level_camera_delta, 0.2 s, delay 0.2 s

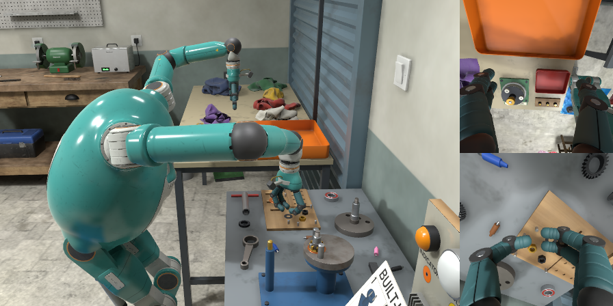R 167 668 1116, 0 100 0, -62 0 79, 13, tips 0 -16 129, 12 14 131, -12 14 131. L 8 473 1719, 1 100 0, 1 0 -100, 126, tips 0 75 145, 12 -74 147, -12 -74 147. Base. Camera 726, -1 38 92, 100 2 0

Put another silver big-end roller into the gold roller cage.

R499518500500500500499t500500500i500500500m500500499 L500500500 B500500500
